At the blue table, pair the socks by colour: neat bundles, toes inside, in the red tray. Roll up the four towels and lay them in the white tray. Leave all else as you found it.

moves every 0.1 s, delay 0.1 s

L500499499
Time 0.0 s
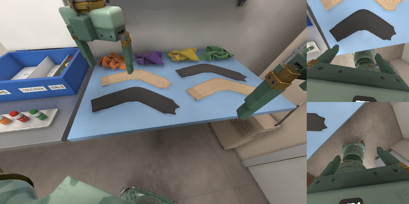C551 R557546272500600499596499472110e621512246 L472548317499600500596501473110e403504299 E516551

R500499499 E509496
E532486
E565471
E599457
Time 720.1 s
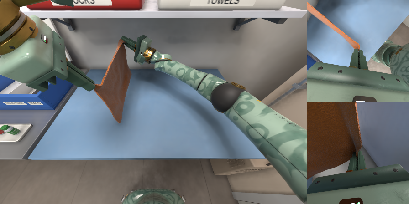C550 R467549382415469541530405489003e560562303 L463549301523593530544518412003e385526278 E500550

hold
hold
L500500499
hold
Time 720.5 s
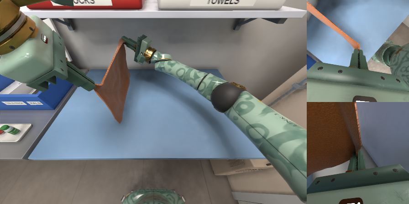C550 R467549382415469541530405489003e560562303 L463549301523593530544518412003e385526278 E500550

hold
hold
hold
hold
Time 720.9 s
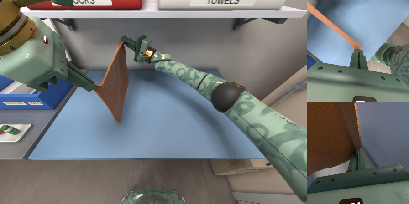C550 R467549382415469541530405489003e560562303 L463549301523592530544518412003e385526278 E500550

hold
hold
hold
hold
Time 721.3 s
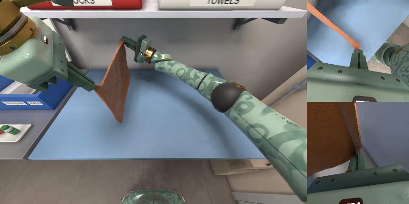C550 R467549382415469541530405489003e560562303 L463549301523593530544518412003e385526278 E500550

hold
hold
hold
hold
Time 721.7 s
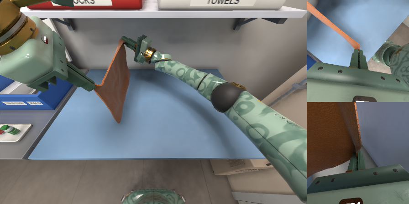C550 R467549382415469541530405489003e560562303 L463549301523593530544518412003e385526278 E500550

hold
hold
hold
hold
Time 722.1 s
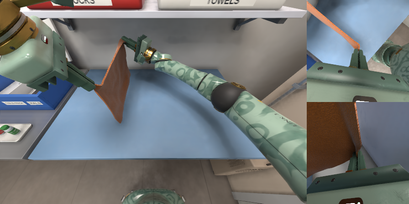C550 R467549382415469541530405489003e560562303 L463549301523593530544518412003e385526278 E500550

hold
R505504500499500497500 L506504499501503501500
R511509500497500494500 L512510499502505501500
R519514500496499492500 L520516500502507502500
R523516500496499491500 L525518500502509502500
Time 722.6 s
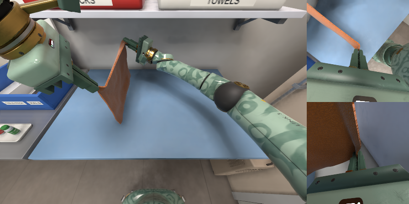C550 R469551382413473542526404491003e563562303 L466551301523592531541520411003e387527280 E500550

R526519501496499490500e528483502 L529520500502510502500
R528520500496498488500e528479501 L531521500502510502500
R528522500495498486500e525475500 L532523500502510502500
R528524500494498485500 L531524500502510502500
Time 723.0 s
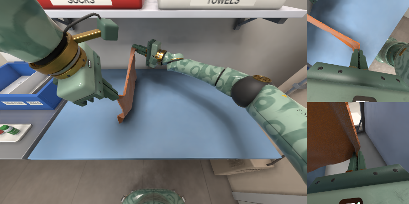C550 R480559382410488542512401498003e575556304 L477559301524592530528523407003e396529289 E500550

R527525500493499484500 L530525500502510502500
R526526501493499483500 L529526500502510501500
R524527501493498482500 L528528500502510501500
R523528501493498481500 L526529500502509501500
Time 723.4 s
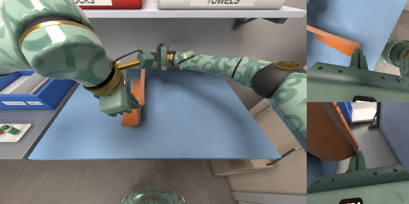C550 R490569382409509540493400506003e582545303 L489569301525592529515526405002e407533296 E500550

R522529500493499481500 L525530500502509502500
R523529500493499482500 L525530500502509502500
R523529501494498483500 L526530500502509501500
R522529501495498484500 L525530500501509501500
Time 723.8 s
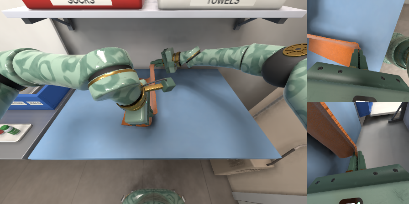C550 R501583383415539535464408517003e580536304 L501583301526592528499529404002e417539301 E500550

R522530500495499486500e494503502 L525529500502509501500
R523529500496499487500e499511502 L527528500502510501500
R525528501496498489500e499515501 L529527500502510502500
R526525501497498491500e501516501 L529526501502509502500
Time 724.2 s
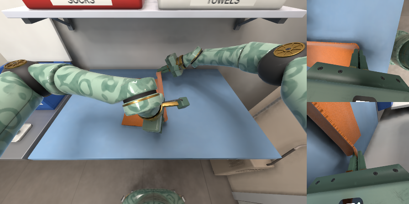C550 R510594383423556530448417522003e578537304 L511594301528592527488531406002e427547304 E500550

R528523500498499492500e506516500 L531523500502509501500
R530519501498499493500 L533519500502509500500
R525514500 L528513500501507500500
R518509500499499497500 L520508500501505501500
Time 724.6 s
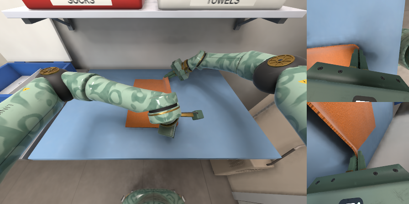C550 R523606384431568526436426523003e580543304 L526606302529592525473533410002e439552305 E500550

R509503500 L510504500
L503501499
hold
L500499499
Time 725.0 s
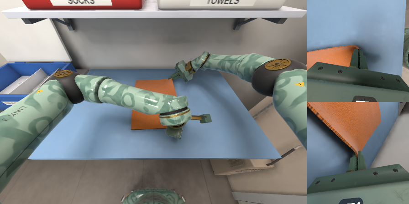C550 R528608384432570524434428524003e580545304 L531608302530592525469534411002e445553305 E500550

R500499500500500500515 L500499500500500500516
R498497500
R496495500500500500511 L500499499500500500517
R501494499 L500496499
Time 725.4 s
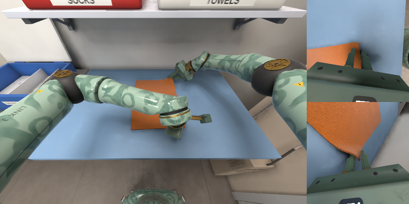C550 R528608384432570524434428524018e580545304 L531608302530592525469534411018e445553305 E500550

R510494497 L500491499
R522491495 L498483500
R531487492500500500504 L495476501500500500503
R525485486494506504500 L489478504500501499500e486485502
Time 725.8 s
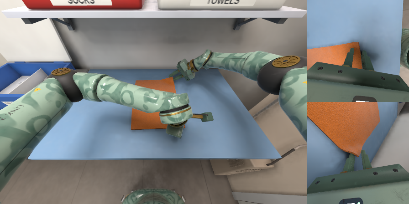C550 R532605383433570524434428524022e584542303 L531605302530592525469534411024e444551305 E500550

R511484481486514508500e532486487 L484486506500502498500
R502484476480520512500 L479490508499503497500
R500482473476523514504 L476489509499504496504
R501482469473525515500e529482481 L473489510499504496500
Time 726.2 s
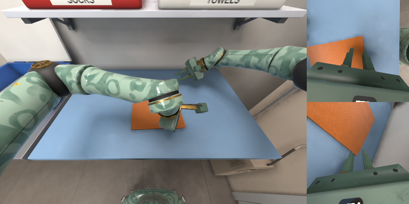C550 R538599375430567525448428546026e598535297 L524597304533591524468535412027e436547305 E500550

R500481467470526517500e529483478 L471488512500504495500
R499483465468527518500e528488478 L469488512500504495500
R498485464466527518505e526491478 L467489513500504495504
R497487463465526519500e523493479 L466490513499504495500
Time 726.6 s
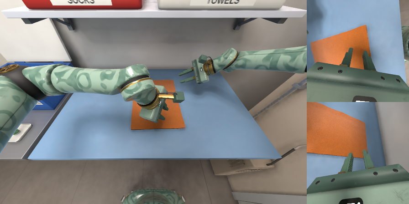C550 R539591362425561526489450586030e610528289 L512593309541589521465537414031e418548302 E500550

R496490463464525519500e520494480 L467491513499505494500
R494492465464524519500e520498479 L468492513500505494500
R494495466465523519504 L469494513500504495504
R493497467467520518500 L471495511500503496500
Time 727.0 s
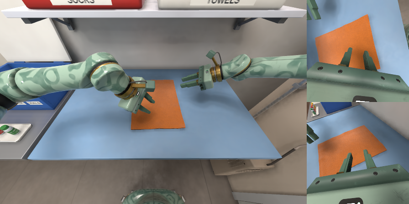C550 R537587347420553527532501595035e619526280 L498589315549585518462539416035e401550293 E500550

R493499469468518516500 L473496511500503496500
R494499473471516514500 L476497509500503496500
R494500476475513512500 L480498508500503496500
R496500484484508508500 L488498505
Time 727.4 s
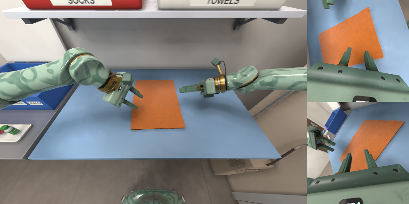C550 R534586334416546527550551570039e624526273 L486587320555582515461541418039e390551285 E500550

hold
R500500499499500501500
hold
hold
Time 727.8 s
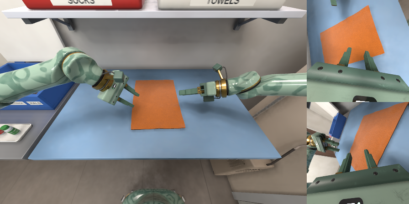C550 R533586330414544527551564558039e626526272 L483587321557581514460542419039e388551283 E500550

R500499500
R499498501499502502500
R498497504497505504500
R497496507495507505500
R496495509492510507500
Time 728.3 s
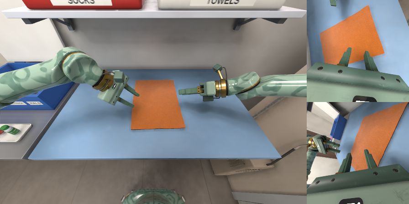C550 R533586331414542529551566555039e626528272 L483587321557581514460542419039e388551283 E500550

R496495511490512509500e499508503
R497496512488514510500e500509502
R499498514485517511500e502513501
R501501514482518512500e503515500
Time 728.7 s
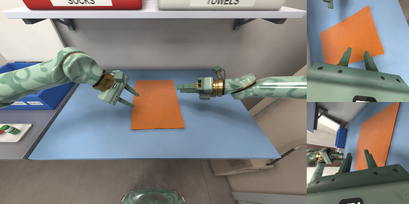C550 R531584336415537537550579536039e626531273 L483587321557581514460542419039e388552283 E500550

R503505513479519512500e502516500
R504508510476519512500
R505513506474519512500
R505517502472518511500e503518498
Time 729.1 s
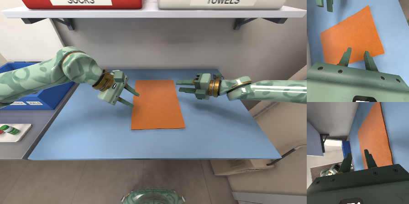C550 R532586342421537549540592496039e627537273 L483587321557581514460542419039e388551283 E500550

R504519496469516511500e503517497
R502519490468514511500e503517496
R499518484467512511500e502517496 L500499499
R497517479467509511500e503515495
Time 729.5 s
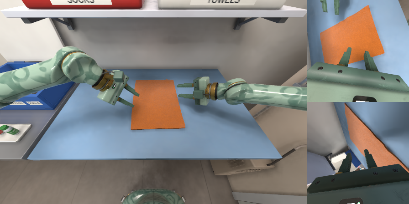C550 R533593340426547549519584449039e628544272 L483587321557581514460542419039e388551283 E500550

R494513475468507511500e502515495
R493508472469505511500e502514494
R492504471471503511500e502513494
R491500472473501511500e502512495
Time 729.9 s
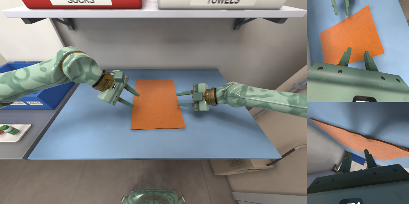C550 R531599331423555533500552414039e629550270 L483587321557581514460542418039e388551283 E500550

R491496474476500511500e501510496
R492493477479499510500e502508495
R493491480483499509500e501508496
R495492484486499508500
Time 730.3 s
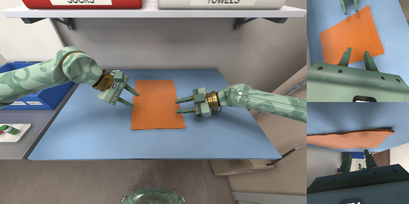C550 R528599321416552516494521402039e629554267 L483587321557581514460542418039e388551282 E500550

R496493488490499506500
R497494492493499504500
hold
R500499498499499501500
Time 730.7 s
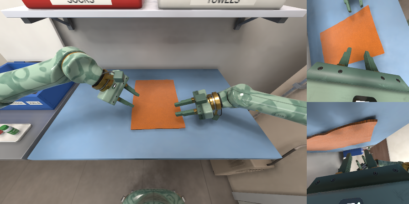C550 R526595314411545506494501400039e630556266 L483587321557581514460542419039e388551283 E500550

hold
hold
hold
hold
L501499498499500499500
